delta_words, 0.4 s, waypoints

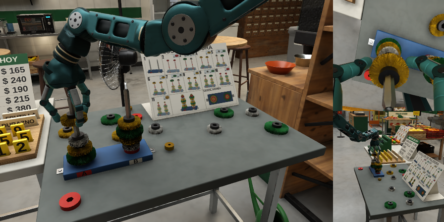R -260 281 578, 0 100 0, 99 0 15, 66, tips 0 -41 152, 36 21 153, -36 21 153. Base. Camera 452, -1 42 91, 100 2 0

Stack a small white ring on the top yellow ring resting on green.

R right 9 up 80 away 7 cw 2 open 22t500488500i509505500m491506500 B500500500
